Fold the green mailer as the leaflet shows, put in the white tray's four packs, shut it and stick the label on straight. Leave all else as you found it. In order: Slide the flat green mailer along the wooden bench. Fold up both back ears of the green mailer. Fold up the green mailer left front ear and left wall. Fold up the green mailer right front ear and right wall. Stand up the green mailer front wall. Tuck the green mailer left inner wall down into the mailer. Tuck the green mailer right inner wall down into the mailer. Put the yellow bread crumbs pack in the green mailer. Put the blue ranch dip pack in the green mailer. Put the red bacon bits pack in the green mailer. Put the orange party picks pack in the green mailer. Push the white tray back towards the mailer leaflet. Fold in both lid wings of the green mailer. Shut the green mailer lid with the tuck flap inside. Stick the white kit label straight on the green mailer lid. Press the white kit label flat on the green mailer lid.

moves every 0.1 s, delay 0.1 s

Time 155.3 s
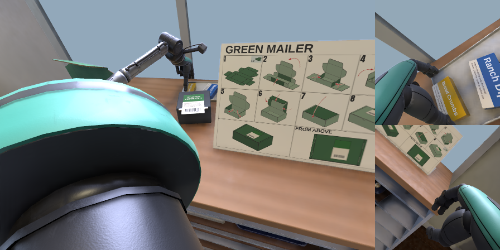C542 R601581221505594534512466593031t515524625i524570625m506570625r490540566l479539560e554527112 L489593424500600500480500402096t515509624i524397625m506396626r490460567l479461560e431553334 E562538

L500522500
L500520500
L500510500
hold
hold
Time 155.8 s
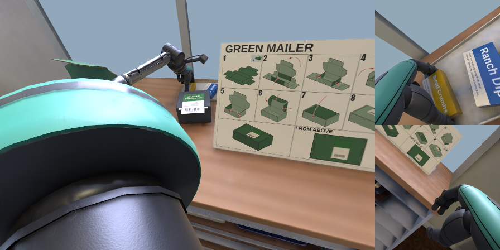C542 R601580221505594534512466593031t515524625i524570625m506570625r490540566l479539560e554527112 L489600424500600500480500402096t515509624i524397625m506396626r490460567l479461560e430553334 E562538

hold
Lt500494500i500505500m500504499
Lt500498500
Lm500505500
Lt500502500i500498500m500506500
Lm500506500
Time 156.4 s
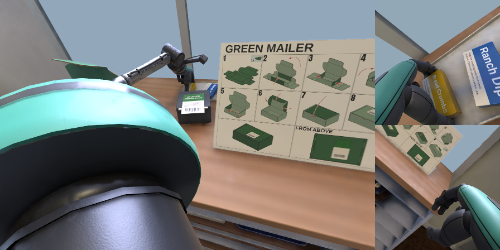C542 R601580221505594534512466593031t515524625i524570625m506570625r490540566l479539560e554527112 L489601424500600500480500402091t515508624i524401625m506402625r490460567l479461560e430553334 E562538

Lm500505500
Lt500492502i500504501m500501501r500499499
Lt500486502i499507501m500502500r500500497l500500498
Lt500482502i499508501m500506500l501500497
Lt500486502m500508500r500500497
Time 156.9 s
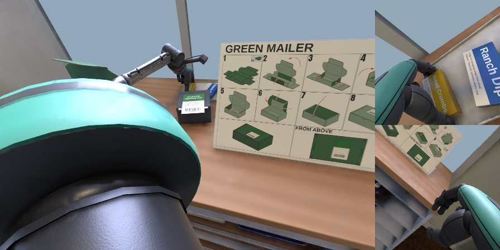C542 R601580221505594534512466593031t515524625i524570625m506570625r490540566l479539560e554527112 L489600424500600500480500402085t515503625i524402626m506403625r490460564l479461558e430553334 E562538

Lt500489502i500507501m500509500r500500497l501499497
Lr500500497
Li500506501r500500497l500500498
Li500505501r500500497l500500498
hold
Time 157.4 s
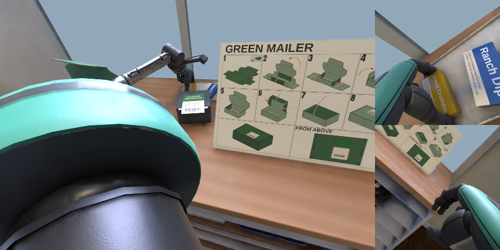C542 R601580221505594534512466593031t515524625i524570625m506570625r490540566l479539560e554527112 L489600424500600500480500402086t515504625i524403626m506404625r491460559l479460554e430553334 E562538

Lr500499497l500499498
hold
hold
Lr499499499l500499499
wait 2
L498484499r500498499l500500499
L496469497
